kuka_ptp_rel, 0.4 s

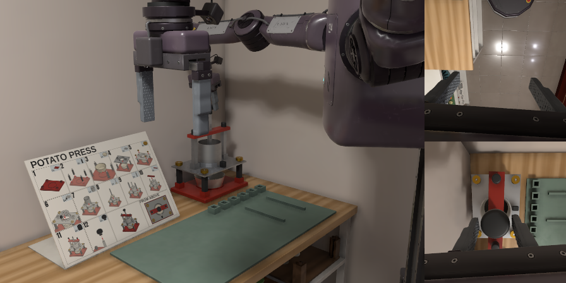R joints 96 43 -145 14 -81 36 2, 476 -691 320, -12 -21 -97, -87 49 1, 51. L joints 167 51 -144 124 -81 41 -164, 377 277 482, 0 0 -100, -78 62 0, 110. Torso joints 930. Base. Camera 232 876 615, 14 -96 -26, -99 -14 -1

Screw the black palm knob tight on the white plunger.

R: PTP_REL {A1 9.44, A2 12.21, A3 15.59, A4 19.16, A5 0.27, A6 -23.33, A7 -10.52}
L: PTP_REL {A1 0.34, A2 -0.16, A3 0.15, A4 -0.14, A5 -0.32, A6 0.45, A7 -0.18}
SET_torso({t1 -2.8})
